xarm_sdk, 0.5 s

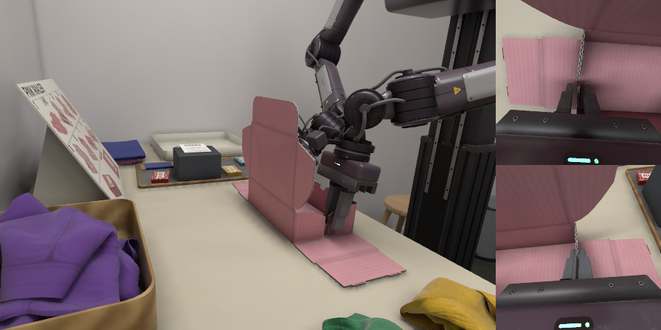R 442 -89 39, 76 -2 -64, -4 -100 -1, 2. L 412 123 36, 18 -1 -98, -5 -100 0, 17. Base. Camera 788 549 290, -40 -87 -27, -91 41 4
right.set_servo_cartesian([441.7, -88.8, 39.2, -178.7, -49.9, -3.2])
right.set_gripper_position(17)
left.set_servo_cartesian([412.3, 123.0, 36.4, -179.8, -10.3, -3.0])
left.set_gripper_position(134)
base.move(0.0, 0.0, 0.0)

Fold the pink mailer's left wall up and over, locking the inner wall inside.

right.set_servo_cartesian([437.8, -91.4, 25.8, -179.7, -49.4, -3.0])
right.set_gripper_position(0)
left.set_servo_cartesian([410.8, 132.1, 80.1, -180.5, -14.9, -1.6])
left.set_gripper_position(2)
base.move(0.0, 0.1, 0.0)
